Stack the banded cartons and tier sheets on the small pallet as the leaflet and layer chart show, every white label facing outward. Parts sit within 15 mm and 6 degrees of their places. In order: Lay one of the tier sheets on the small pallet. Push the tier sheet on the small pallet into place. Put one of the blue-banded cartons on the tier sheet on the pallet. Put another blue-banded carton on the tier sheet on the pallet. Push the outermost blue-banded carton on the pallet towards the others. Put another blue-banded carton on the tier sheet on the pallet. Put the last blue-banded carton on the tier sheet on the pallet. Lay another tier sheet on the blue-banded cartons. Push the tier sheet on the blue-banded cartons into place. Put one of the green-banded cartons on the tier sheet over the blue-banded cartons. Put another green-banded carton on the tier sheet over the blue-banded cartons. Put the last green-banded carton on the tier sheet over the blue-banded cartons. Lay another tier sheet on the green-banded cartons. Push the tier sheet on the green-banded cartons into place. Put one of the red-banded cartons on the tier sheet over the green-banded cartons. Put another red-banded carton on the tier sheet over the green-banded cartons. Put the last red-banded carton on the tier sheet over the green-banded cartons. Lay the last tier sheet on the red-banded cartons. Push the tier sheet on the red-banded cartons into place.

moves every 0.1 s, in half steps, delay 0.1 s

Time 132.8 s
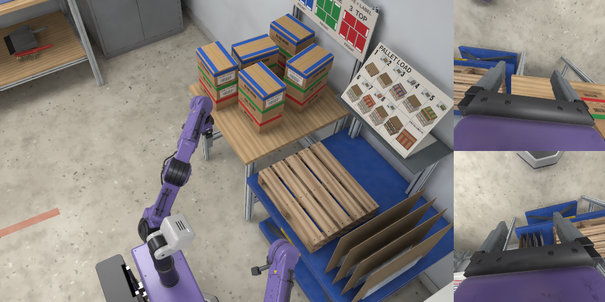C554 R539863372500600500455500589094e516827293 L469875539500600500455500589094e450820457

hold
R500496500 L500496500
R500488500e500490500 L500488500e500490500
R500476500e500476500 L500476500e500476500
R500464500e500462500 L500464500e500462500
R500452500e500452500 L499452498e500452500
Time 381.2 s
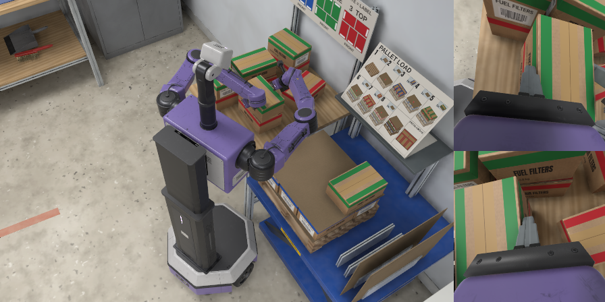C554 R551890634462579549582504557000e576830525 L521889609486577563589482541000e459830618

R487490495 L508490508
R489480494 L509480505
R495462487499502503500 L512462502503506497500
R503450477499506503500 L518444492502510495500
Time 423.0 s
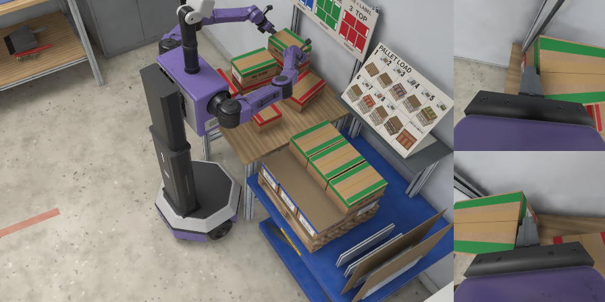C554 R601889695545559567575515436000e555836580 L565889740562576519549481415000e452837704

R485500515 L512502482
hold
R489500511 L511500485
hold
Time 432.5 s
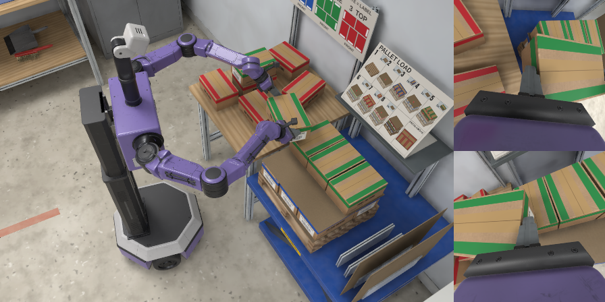C554 R572860531568560541542514410000e482817442 L558861585564574480503472404000e451824638

B500500482
B500500483
B500500484
B500500486
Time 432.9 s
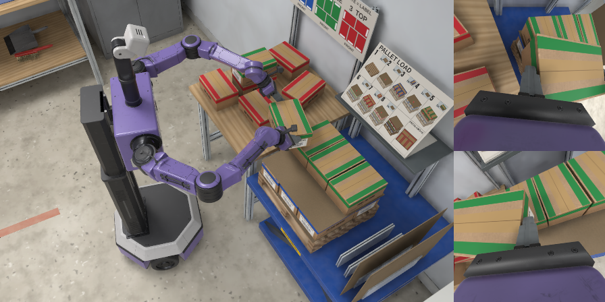C554 R572860522570560538537514408000e477817437 L560861576563574477498472404000e456824635

B500500488
B500500490
B500500493
B500500496
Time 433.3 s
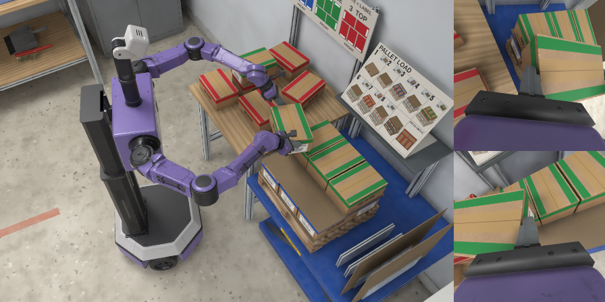C554 R571860516571560536534514407000e475817435 L562861570562574475495472404000e459824633

hold
B500500497
B500500494
B500500489
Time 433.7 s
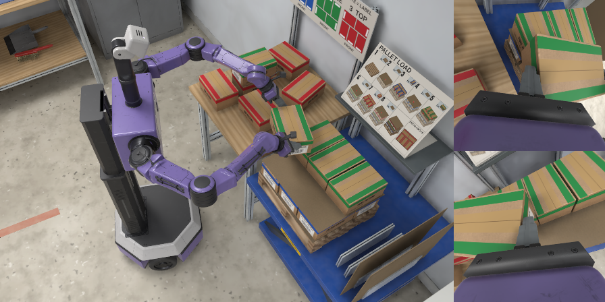C554 R571860514572560535533514407000e474817434 L562861569562574474494472404000e460824632

B500500486
B500500484
B500500484
B500500484
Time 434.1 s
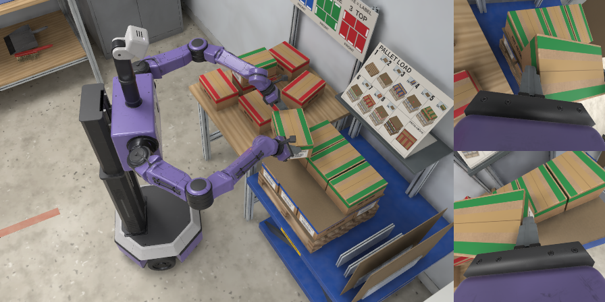C554 R570860507573560532530514406000e469817430 L563861562561574472490472405000e464824629

B500500485
B500500487
B500500490
B500500494
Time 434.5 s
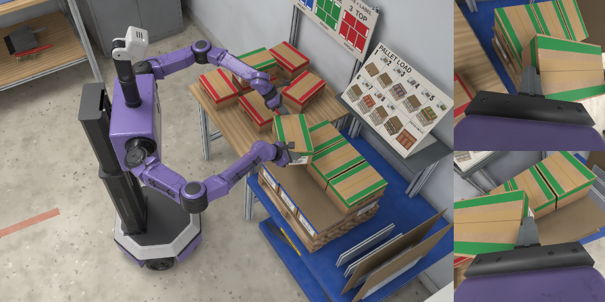C554 R569860499574560529526514404000e465817427 L564861555560574469486472405000e467824626

B502500497
B511500499
B526500500
B542500500
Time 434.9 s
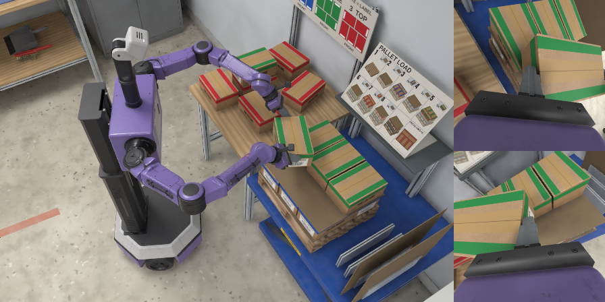C554 R570859498575560528525514404000e469817427 L566860554560574469485472405000e472824626

B553500500
B558500499
B557500499
B549500499
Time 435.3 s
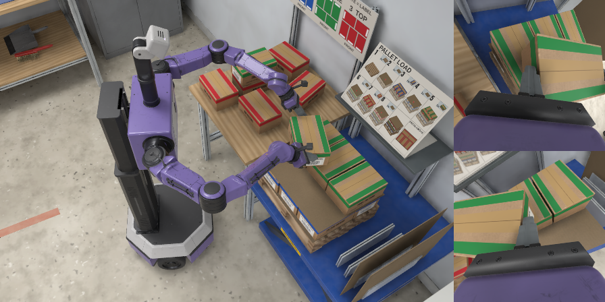C554 R593861500574560528525514404000e491817429 L589861555559574469485472405000e495824627

B536500500
B519500500
hold
hold
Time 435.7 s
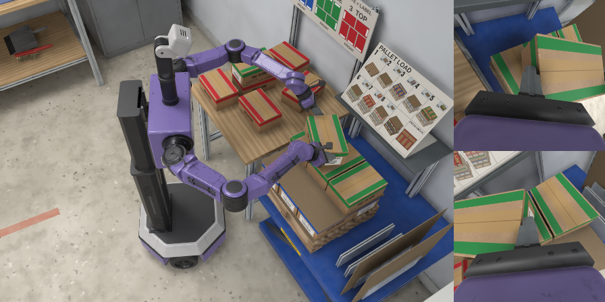C554 R606861500574561528525514404000e501817430 L602862556559574469485472405000e505824628

hold
hold
hold
hold
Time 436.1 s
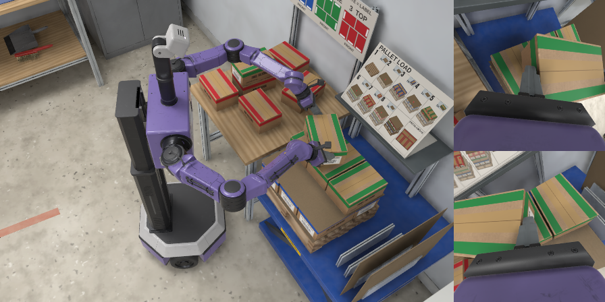C554 R605860500575560528525514404000e501817430 L601860556560574469485472405000e504824628

hold
hold
hold
hold
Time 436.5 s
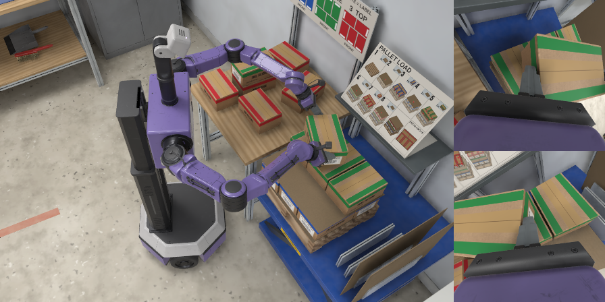C554 R605860500575560528525514404000e501817430 L601860556560574469485472405000e504824628

hold
hold
R493490505502494499500 L491492478497500497500
R495492493502492499500 L486492467495498498500
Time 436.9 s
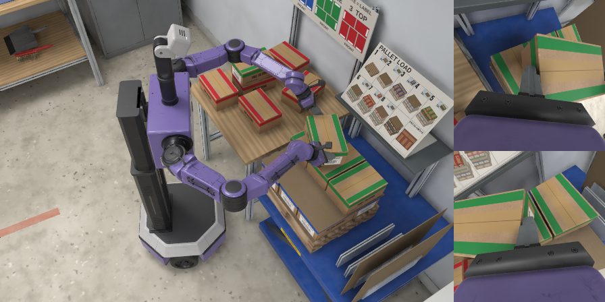C554 R605860500575560528525514404000e501817429 L601861556560574469485472405000e504824628

R495492467504486498500 L477492440495494498500
R496494443504480498500 L468492414493490499500
R496492417504474498500 L457492386492486497500
R494492403504472498500 L452492368492484497500
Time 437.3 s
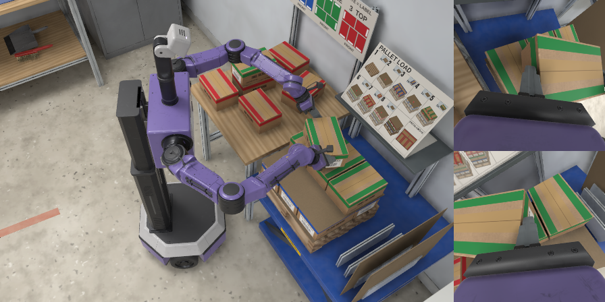C554 R605860493573560533531514406000e496819424 L598861548561573471491470405000e506822624

R496490396504470498500 L449492361492482497500
R496490398504470498500 L448492359491482495500
R494490398502470499500 L448494359491482495500
R493492401502470499500 L448492359491482495500
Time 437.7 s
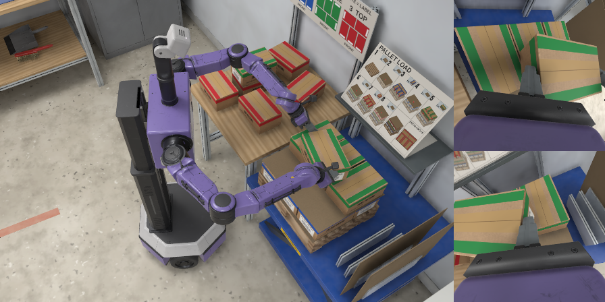C554 R605860474567560543544515412000e489823418 L590861528565572476502467405000e509820610

R493492401502470499500 L450492360491482495500
R493494405504470498500 L451494362491482495500
R494498418504472498500 L457500377491484495500
R495502435504476498500 L463502396493486494500
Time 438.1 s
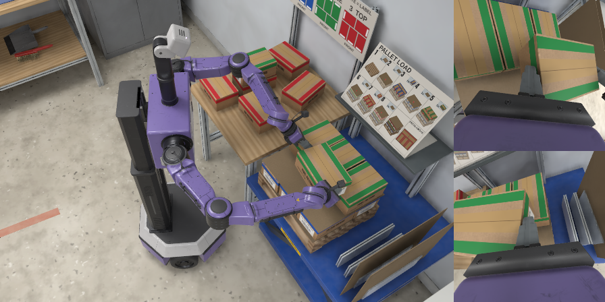C554 R604860455560560553557514419000e488826417 L582861506569570482512464407000e509818590

R495504461502482499500 L474504426494490496500
R495504483502488499500 L483504453
R494500500503492501500
L497498488
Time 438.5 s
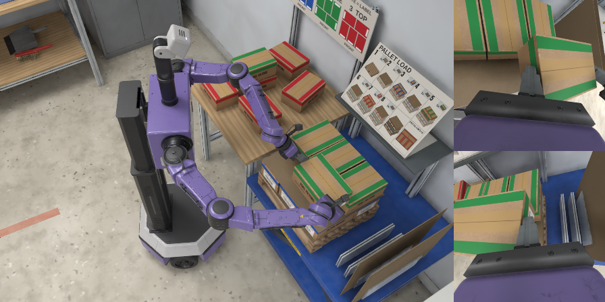C554 R604862446556560557563514424000e490828418 L578863495570570485518462409000e507819581

hold
hold
hold
R495504515 L501504493
R496518517 L500518496498500496500
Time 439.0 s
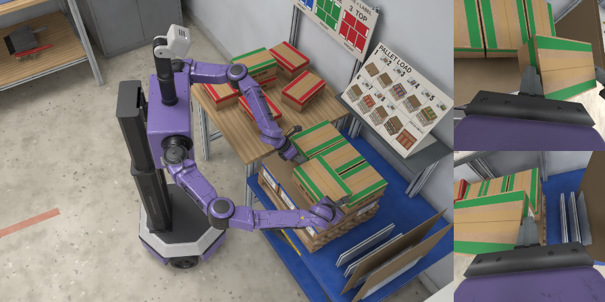C554 R604862446555560558564514424000e490828418 L577863494570570485518462409000e507820581

R496546517503494501500 L500544496
R496568517 L502568495
R496588517 L501586493
R496592517 L502594495
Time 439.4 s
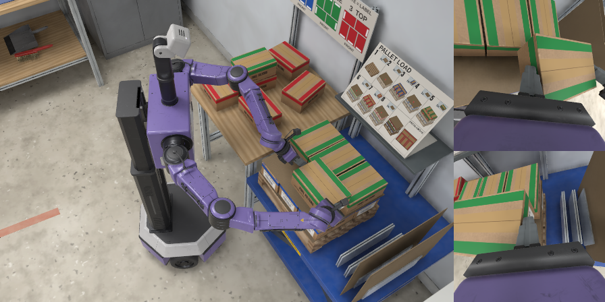C554 R605871446555560558564514425000e491831419 L577871495570570486519462409000e508825580

R496586517 L502586495497502497500
R499572518 L505572496
R500556520 L506554498
R502542521 L508540499
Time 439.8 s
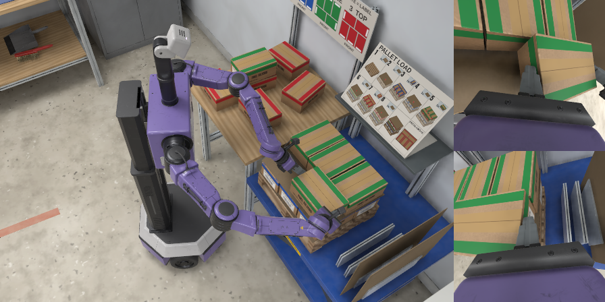C554 R605885446555560558565514425000e493836421 L578886495570570486519462410000e507832579

R501532519 L508530499
R499524518 L507524497
R496516517 L503516497
R496508517 L502508495
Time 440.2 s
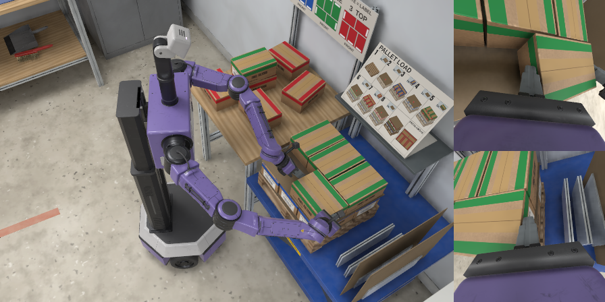C554 R606892447555560558565514425000e495839423 L579893495570570486519462410000e507835578

R496502517
R496500517503496501500
hold
hold
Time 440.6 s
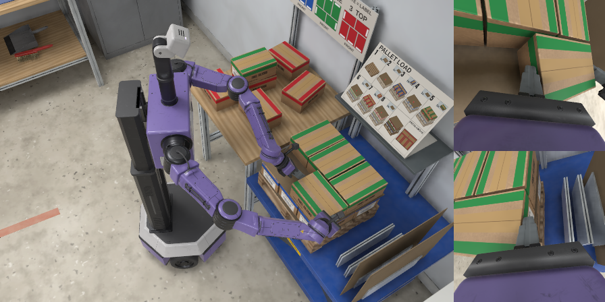C554 R606893447555560558564514425000e495839423 L579893495571569485519461410000e507836578

R501500508 L498500501
R506498500 L494498507
R507490497 L495490509
R507478495 L495478509
R504450494 L497452508
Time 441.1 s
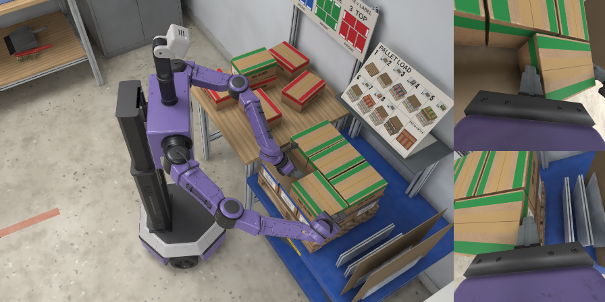C554 R608891447554560560566515426000e497839425 L578892497571568484518461410000e508835581

R502428495 L495428509
R501408502 L494410518
R498404516 L494404528
R491418545502502499500 L496418554503502501500
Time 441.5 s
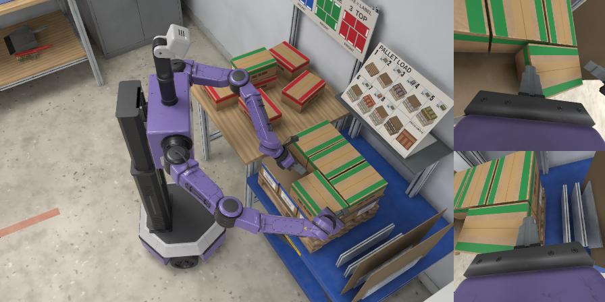C554 R608878447554559560566515426000e496834423 L577879499571568484518461410000e509827585

R483440574503502501500 L498440579505502502500
R477468605503504501500 L499466607508502503500
R473486628503504503500 L498486626509502505500
R472496640503504503500 L497498638509504505500
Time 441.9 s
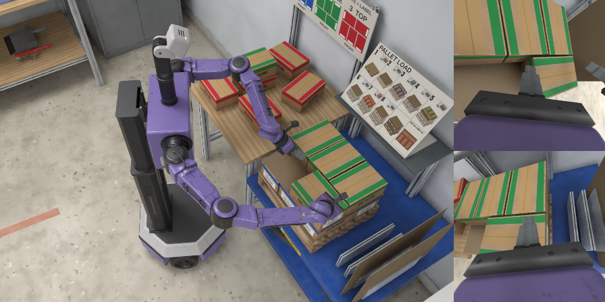C554 R605871461555559559564517425000e492830420 L577871514570570486517464408000e510820600

R469500643505504502500 L496502640509504505500
R469500643505506502500 L496504640509504505500
R469502643 L496504640509502505500
R469502643504506500500 L496502640509502505500
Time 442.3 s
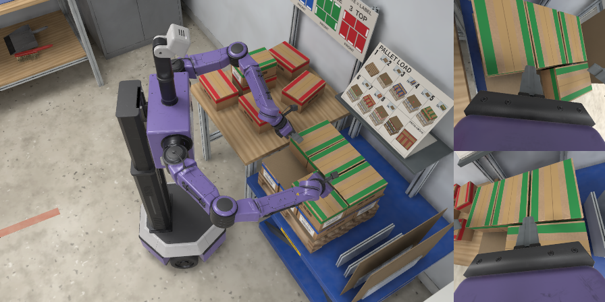C554 R600871485556558559561519423000e493828420 L576871537568572487515469406000e506818620

R471502644504504500500 L496502640509502505500
R469502645505506502500 L496504640509504505500
R470502642 L495504639509504505500
R470502642503506503500 L494502637508504503500
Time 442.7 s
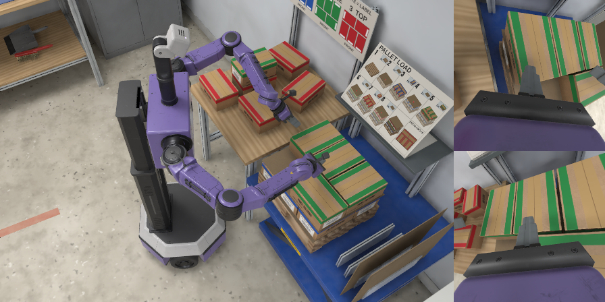C554 R596872509557557559559521422000e499822427 L576871560566574489514473405000e498818638

R470500642505506502500e551466570 L494502637510504502500
R470500642505506502500e550478574 L493504635510502502500
R470502642505506502500e549496577 L493502635510502504500
R472500642504506500500 L493502635509502505500
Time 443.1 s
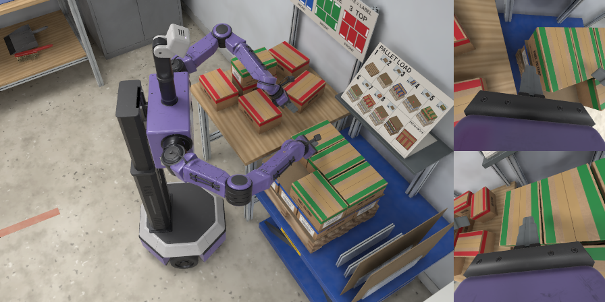C554 R591872533558557559557524421000e508818439 L575872582565575492512478403000e487818652

R472502642504506500500 L493502635508504503500
R473500643504506500500 L495502634508504503500
R473500643504506500500 L494500632510504502500
R473500643504506500500 L494500632510502502500
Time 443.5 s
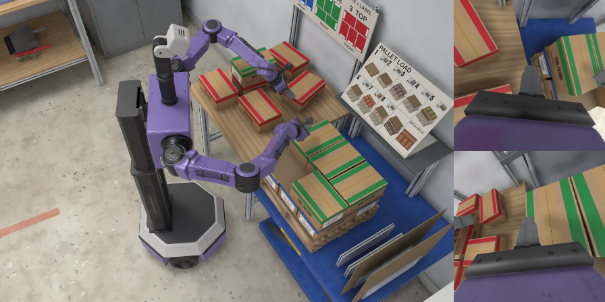C554 R587872557559556558554526420000e515820454 L574872605564577494510483402000e475820661

R472502642504506500500 L495502634510502502500
R473502643504506500500 L500502634510502502500
R473502643504506500500 L504502635509504501500
R475500643504506500500 L509502635509504501500
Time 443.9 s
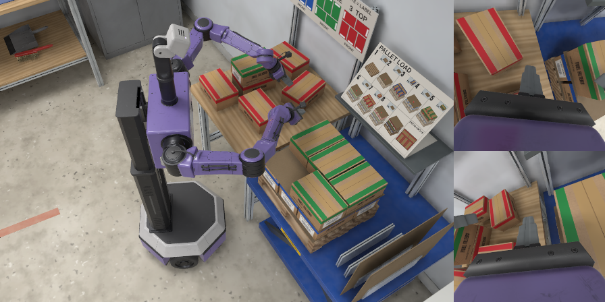C554 R582873581561555558552528419000e519823473 L574872627563578497509489401000e465822666

R474502641504506500500 L510504634507504501500
R477500631504506500500 L511502625507502501500
R479502615504504500500 L511502610507502501500
R484500587504504500500 L509500583507502501500
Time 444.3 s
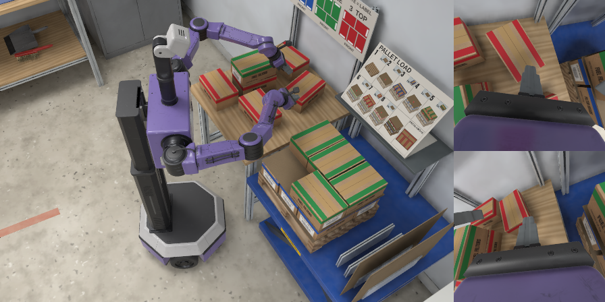C554 R578873604562554557549530418000e517827494 L576873648562578498507492401000e460823668

R490500558 L507500558
R494500528
L501498513
hold
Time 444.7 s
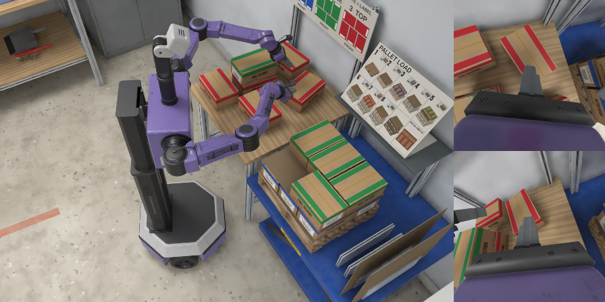C554 R577873611563553557548531418000e515828502 L577873656562579499506494400000e460824668

hold
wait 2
B500500504
B500500516
B500500534
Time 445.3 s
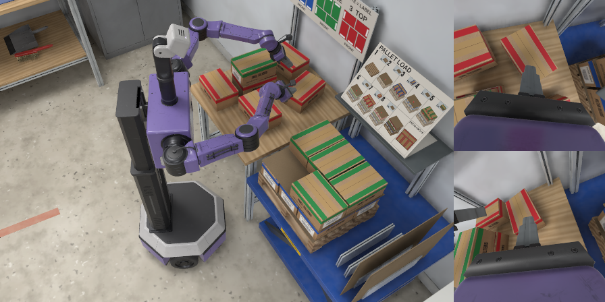C554 R577873612562553557549531418000e515828503 L576873657562579500507495400000e458824669

R498500505 L497500503 B500500551
L496500506 B500500563
R496498506 L495500504 B500500569
R496498502 B500500571
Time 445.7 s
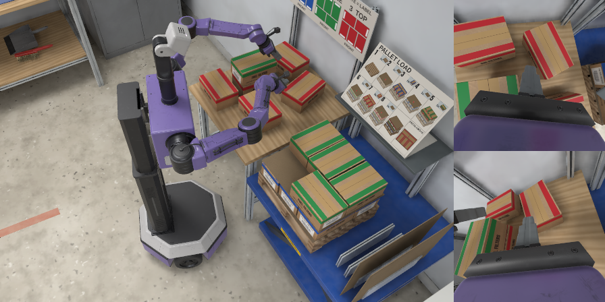C554 R564873634553553566560531426000e519829519 L557873678561579509521495402000e436824673

B500500568
B500500559
B500500545
B500500528
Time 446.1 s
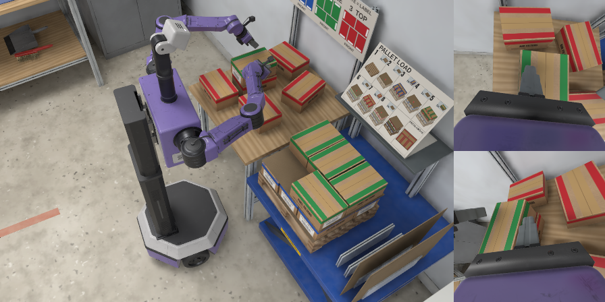C554 R543873658541553574573531438000e521828535 L529873700559579520539494408000e413824673

R505500496 L505500496
R507500495 L507500495
hold
hold
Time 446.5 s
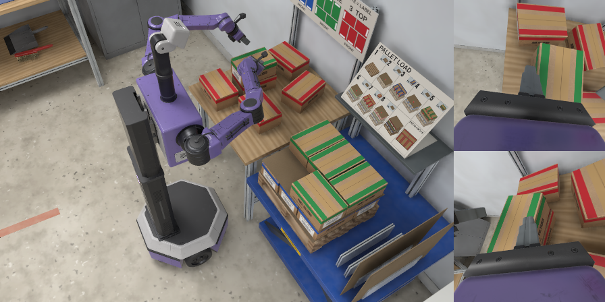C554 R540873661538553576575531441000e521828537 L524873702558579522542495409000e410824672

hold
R500510500 L500510500
R501524497 L503524497
R503548497500502500500 L505548496500502500500
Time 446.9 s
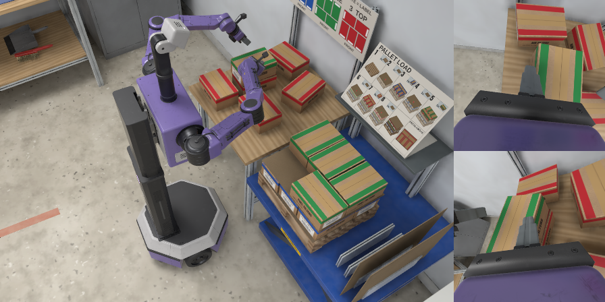C554 R540874661538553576574531441000e521829537 L524874702558579522542495409000e411824672

R503568497 L505568496
R498576501 L504576494
R498570505 L505570491
R496550506 L505548491
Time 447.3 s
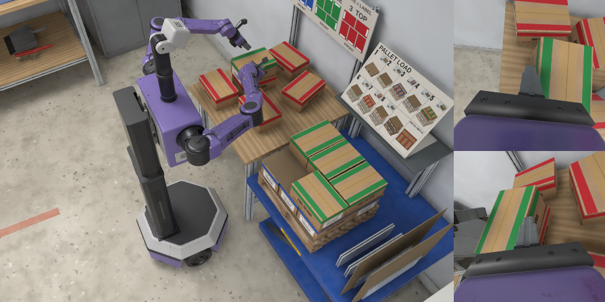C554 R540884661539553575574531440000e520836538 L525884702558579521541495409000e413826673

R497530508 L504530490
R490514513 L506514484
R490504517 L509504479
R489500515 L509500481
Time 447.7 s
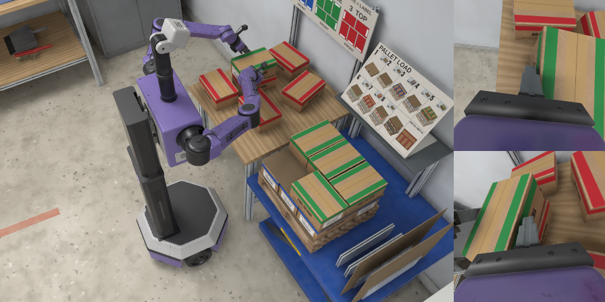C554 R539890663539553575574531440000e517839540 L526890700558579521541495409000e414827673

hold
hold
hold
R493490509 L507490486
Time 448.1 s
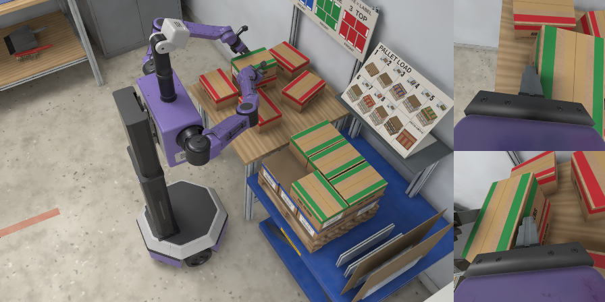C554 R539890663540553575573530439000e517838541 L526890699558579522542495409000e414827673

R493478509 L507478486
R493454509 L508454488
R489428509 L506428489
R488400507 L505404487
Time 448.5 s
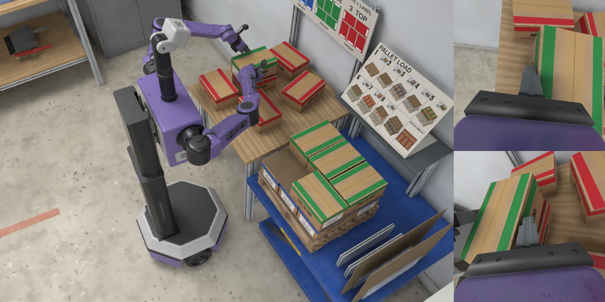C554 R540885664540554574573530439000e517835541 L526885700557579522542495409000e413825673

R487386505 L505390485
R490384498504498500500 L509388479499504498500
R492392486503502501500 L516394470499508498500
R496412460502510499500 L527414445499514498500
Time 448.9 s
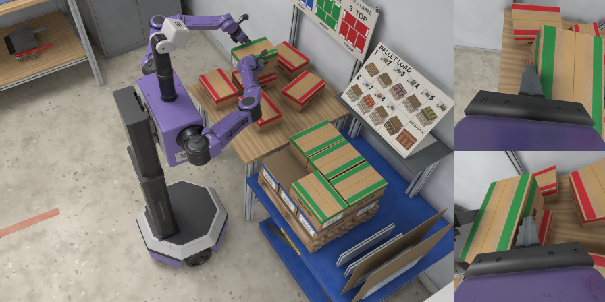C554 R540868662541554573572530438000e520826538 L527868698558579521540495409000e412821672

R500432433502520499500 L539436423500520500500
R506458404501530497500 L553460393500528500500
R511476385499536498500 L564478374500534500500
R511488376497540499500 L568488361499538498500
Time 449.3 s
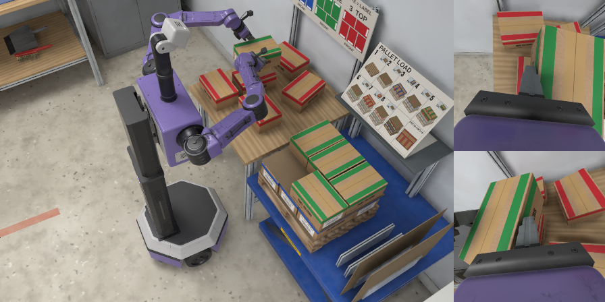C554 R542861648553555565562528426000e525815530 L534860685560579513528495404000e417818672

R512490374497540499500 L568494357499540498500
R510492374497540499500 L567494355499540498500e563494491
R511492376499540498500 L567496355499540498500
R512492378500540500500 L565496354499540498500
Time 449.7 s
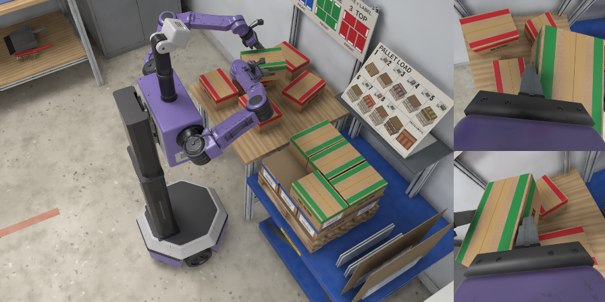C554 R544861625567556548542525413000e528806521 L545860664561579501507495400000e427816670

R514492384498540501500 L564496356499538498500
R513490395498536501500 L557494366497534499500
R510492409497532499500 L550494380497530499500
R507490434499522498500 L534496406497524499500
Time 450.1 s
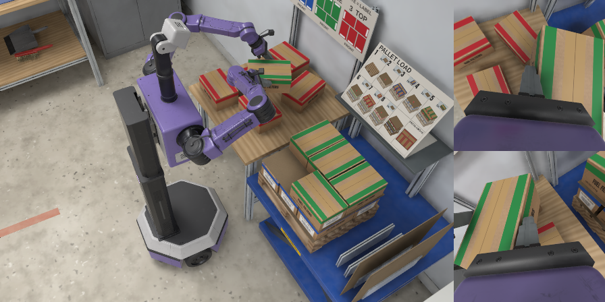C554 R546860606576557530521523405000e528800514 L554860644560579489488495401000e439815667

R505492459501514497500 L523496430499518498500
R503492481502508499500 L510496457
hold
L499496483
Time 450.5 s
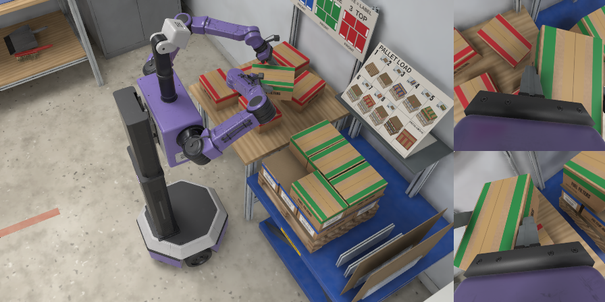C554 R547861600578558523513522403000e528798512 L558860637559579485481495402000e443815665

R499490507504496498500
Re497494499
hold
hold
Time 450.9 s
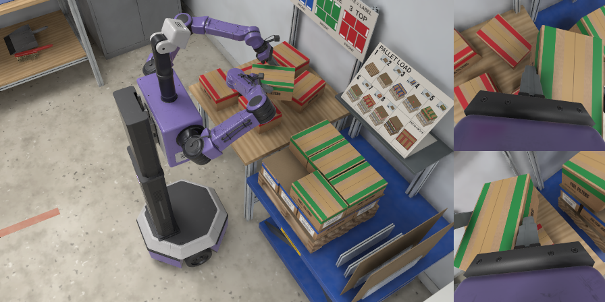C554 R547861599578558523513522403000e527797512 L558860637559579484480495402000e443815665

hold
hold
B499500498
B498500495
B497500491
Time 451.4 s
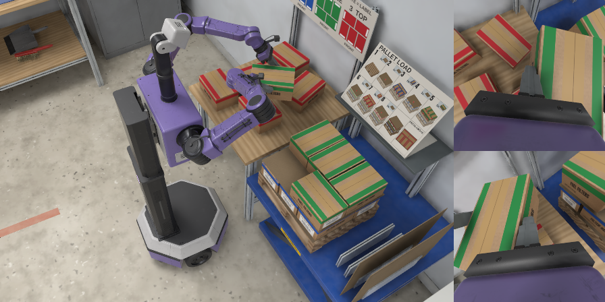C554 R547861599578558523513522403000e527797511 L558860636559579484480495402000e443815665

B497500489
B496500487
B495500485
B494500483
